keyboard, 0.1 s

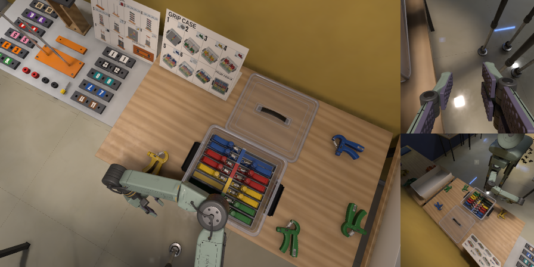R -188 966 -74, 45 76 -47, -66 -7 -75, 36. Base. Camera 1090, 0 97 24, 100 0 0

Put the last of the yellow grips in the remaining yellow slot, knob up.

> a6 f8 w1 q3 l1
